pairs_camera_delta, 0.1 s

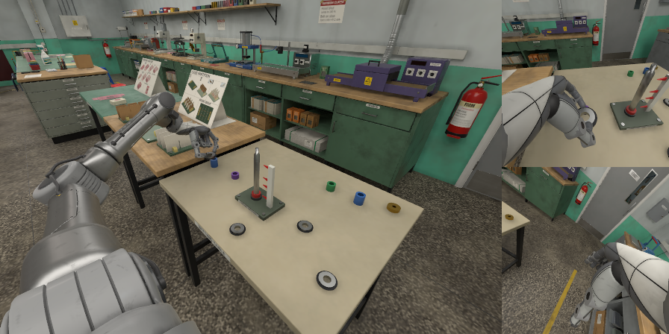R 600 161 125, 0 85 53, 75 -35 56, 104, tips 9 -10 133, 25 112 135, 7 113 135, -11 113 131. L -150 -47 832, 41 89 18, -61 42 -67, 20, tips 16 -26 123, 18 -75 124, 7 -48 68, -11 -47 60. Base. Head 49 32. Camera 1311, 0 -85 -53

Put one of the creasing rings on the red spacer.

R: position x=+0 y=+0 z=+0 rotation rx=+0.1 ry=+0.0 rz=+0.0 | L: position x=+38 y=-22 z=-34 rotation rx=+0.0 ry=+4.9 rz=+2.4 grip=-15 thumb thumb_x=+1 thumb_y=-16 thumb_z=-5 index index_x=+3 index_y=+15 index_z=-6 middle middle_x=+0 middle_y=+0 middle_z=+0 ring ring_x=+0 ring_y=+1 ring_z=+0 | base forward=+0 left=+0 turn_left=+0.0 | head pan=-0.2 tilt=+0.0
